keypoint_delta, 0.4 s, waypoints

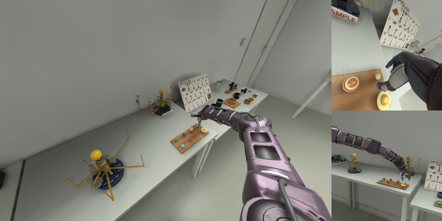R 236 578 581, 0 100 0, 16 0 99, 29, tips 13 10 104, 13 68 105, 5 36 62, -8 34 55, -18 32 50. Base. Camera 639, 0 63 78, 100 0 0

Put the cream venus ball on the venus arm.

R499506500501501504500501494t500506500i500495500m500500500r500500499l500500500
